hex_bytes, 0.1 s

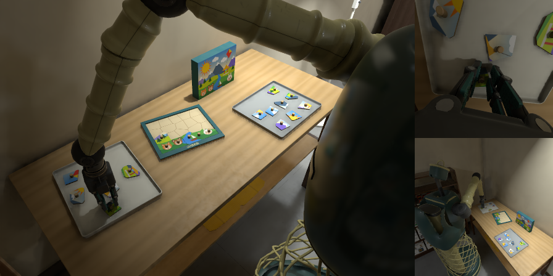R -322 821 560, 1 100 0, 89 -1 45, 23. Base. Camera 859, 0 69 72, 100 0 0

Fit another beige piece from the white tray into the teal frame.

800800811800800800CC4800800800
